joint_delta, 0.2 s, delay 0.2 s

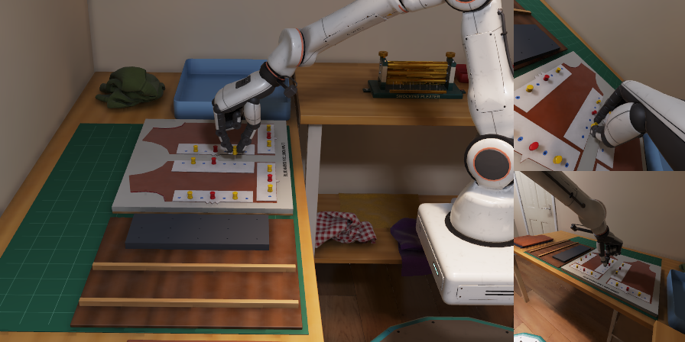R joints 29 11 112 29 27 -67, 617 -240 70, 4 -12 -99, 100 0 4, 0, tips 21 52 176, 23 79 178, 9 64 89, -15 61 80, -31 59 72. Torso joints 347. Base. Camera 563 1293 785, 0 -89 -46, -100 0 1

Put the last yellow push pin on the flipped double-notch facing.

R497505504506488499500t502519493i504481492m500499500r500500500l501500500 B500500500
